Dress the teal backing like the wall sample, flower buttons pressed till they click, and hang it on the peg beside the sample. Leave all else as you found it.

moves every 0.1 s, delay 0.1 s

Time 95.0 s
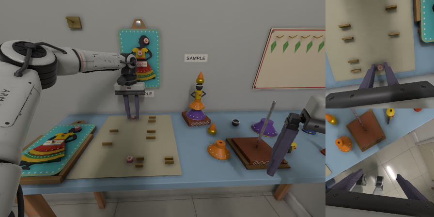C526 R574563287500600500581500441128e606510221 L464581390500600499400500497032e427510325 E536526

hold
L500500500500500500468
hold
hold
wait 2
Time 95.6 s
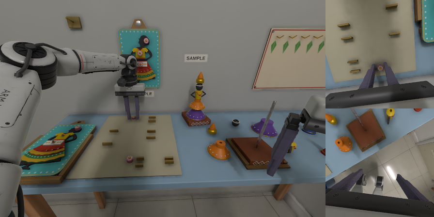C526 R574563287500600500581500441128e606510221 L464582390500600500400500497029e427510325 E536526

hold
hold
hold
L500493498
L500485495
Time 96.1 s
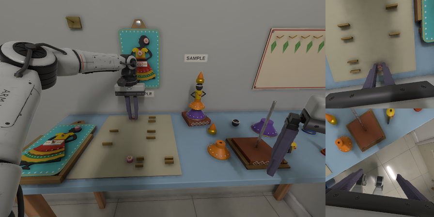C526 R574563287500600500581500441128e606510221 L464582390500600500400500497020e427510325 E536526

L500474491
L498467488
L489466482
L478471476
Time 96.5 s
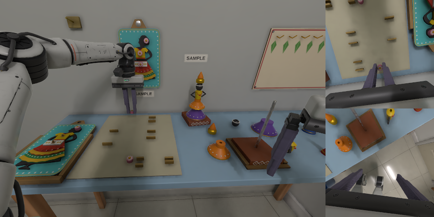C526 R574563287500600500581500441128e606510221 L463572386500600500400500497020e425506322 E536526

L466483473
L457495472
L453501472
L453501472
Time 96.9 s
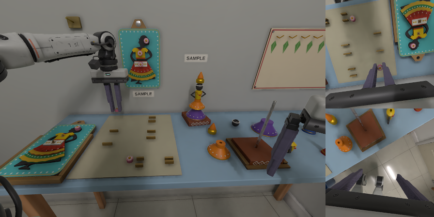C526 R574563287500600500581500441128e606510221 L447564374500600501400500497020e408506313 E536526

L453501471e458540482
L455501472499499501500e464552487
L465501479e478545493
L476501486e488521492
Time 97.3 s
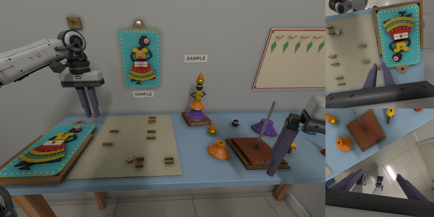C526 R574563287500600500581500441128e607510221 L428564362501600501400501497020e390524305 E536526

L480501488499500502500e490505488
L481500488e489497483
L480500488e488490477
L471501483e486475463
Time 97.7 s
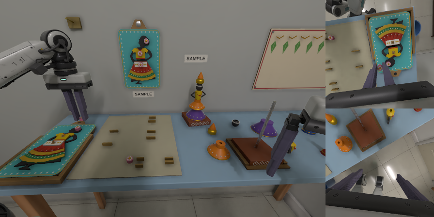C526 R574563287500600500581500441128e607510221 L421565358500600501400500497020e385530300 E536526

L462503477e486465449
L466511478e489476455
L477520485
L488522493
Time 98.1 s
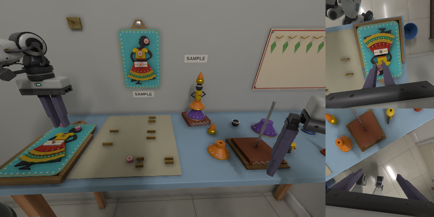C526 R574563288500600500581500441128e607510222 L406568349500600501400500497020e379519282 E536526

L495517498500500500500
L499509500
L500503500
hold
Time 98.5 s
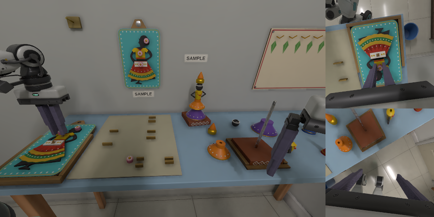C526 R574563287500600500581500441128e607510221 L404574348500600501400500497020e378519278 E536526

hold
L500501500
L500503500499500500500
L500505500
L500505500
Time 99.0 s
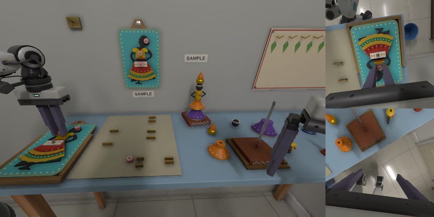C526 R574563287500600500581500441128e606510221 L404575348500600500400500497020e378519278 E536526

L500505500
L500505500
L500506500
L500506500
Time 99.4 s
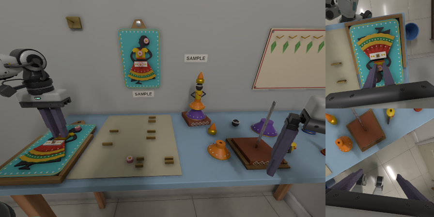C526 R574563287500600500581500441128e606510221 L404577348500600500400500497020e377519278 E536526

L500508500
L500511500
L500513500
L500515500
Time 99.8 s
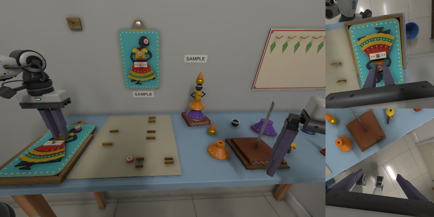C526 R574563288500600500581500441128e606510222 L404577348500600501400500497020e377520278 E536526

L500515500
hold
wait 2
L500509499
L500506499
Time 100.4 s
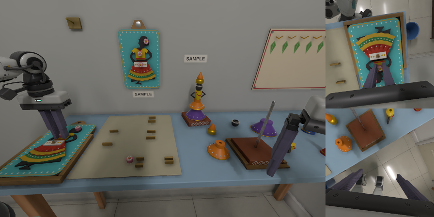C526 R574563288500600500581500441128e606510222 L404578348500600501400500497020e377520278 E536526

L500503499
L500501499499500500510
L500500500499500500509
hold
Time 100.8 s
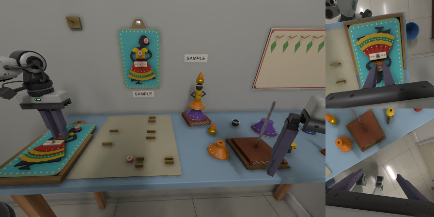C526 R574563287500600500581500441128e606510221 L404578348500600501400500497020e377519277 E536526

L500500500
hold
hold
L500499500
L500495500
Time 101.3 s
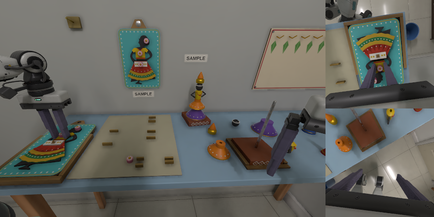C526 R574563287500600500581500441128e606510221 L404578347500600500400500497029e377519278 E536526

L501488500
L503477499500499500500
L508470497500496500500
L522474492500489500500e506486502
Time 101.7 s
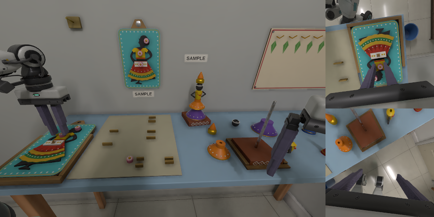C526 R574563287500600500581500441128e607510221 L405572347500600500400500496029e378519278 E536526

L536484488500482500500e509478499
L545493485499478500500e509479501
L548499484499476499503e508485504
L548501484500475498500e509487506
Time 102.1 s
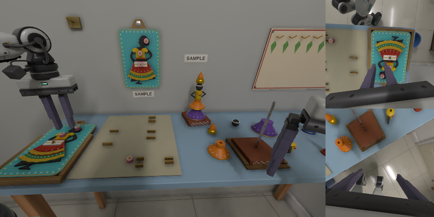C526 R574563287500600500581500441128e606510221 L418564343499600500404499473029e381511279 E536526

L548501484500476499500e511484507
L549500484500476499500e515480508
L549500484500476498500e518478508
L549500483499476498500e522475507
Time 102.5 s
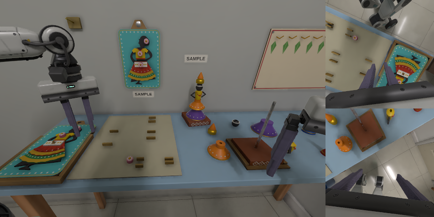C526 R574563287500600500581500441128e607510221 L439565336499600500420500440032e387504282 E536526

L548500484499476498500e527472506
L549501484500475499500e527476510
L548502484500476499500e523486517
L541507487500479498500e517496521
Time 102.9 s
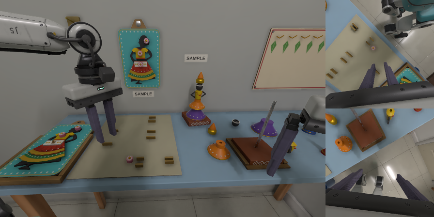C526 R574563287500600500581500441128e606510221 L460564328500600500447499415032e398492286 E536526

L532513490500484498500e513502521
L519515494500491498500e507504515
L508513498
L502507500500499499500
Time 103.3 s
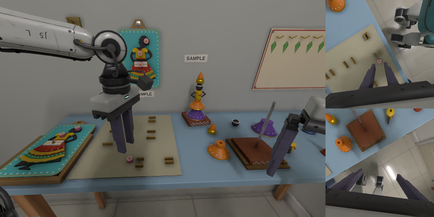C526 R574563287500600500581500441128e606510221 L473569324500600500468500405032e405490294 E536526

L500503500
hold
hold
L500504501
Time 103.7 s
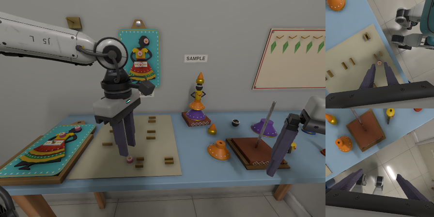C526 R574563287500600500581500441128e607510221 L474571324501600500469500405032e405491295 E536526

L500509501
L500516501
L500520501
L500518500
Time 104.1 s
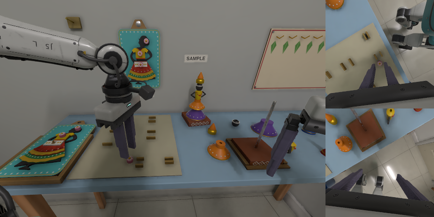C526 R574563287500600500581500441128e607510221 L474575324501600500469500405032e405492296 E536526

L500513500
L500510500
L500508500
L500504500
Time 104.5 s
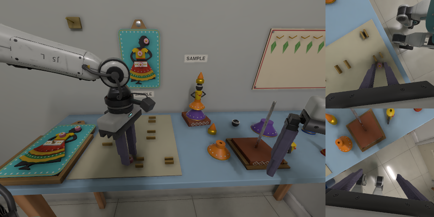C526 R574563287500600500581500441128e607510221 L474581324501600500469500405032e406493298 E536526

hold
L500500500
L500500500500500501468
hold
